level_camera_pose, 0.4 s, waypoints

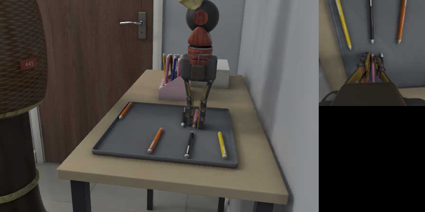R 108 322 788, 0 100 0, -98 0 19, 14. Base. Camera 347, 1 34 94, 100 -2 0
R527581447500600500402500519014 B500500500

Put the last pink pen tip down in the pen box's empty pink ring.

R527580447500600500402500519000
